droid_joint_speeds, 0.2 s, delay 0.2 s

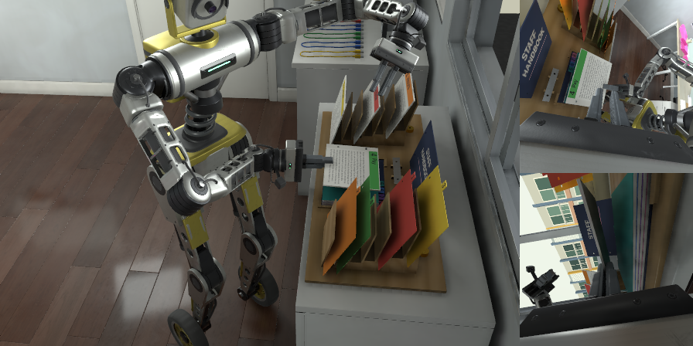R joints 55 10 -113 106 -46 -63 10, 360 158 949, 70 71 -6, 1 -10 -100, 3. L joints 96 80 -83 99 -47 81 -21, 409 288 1144, 7 -70 -71, -69 -55 48, 14. Torso joints 468. Base. Camera 1175 -778 1894, -60 51 -62, 67 74 -5

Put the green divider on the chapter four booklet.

[0.00, 0.00, 0.00, 0.00, 0.00, 0.00, 0.00, 1.00, -0.16, -0.52, -0.01, -0.07, -0.28, -0.60, 0.16, 0.87, 0.000, 0.000, 0.000, 0.00]
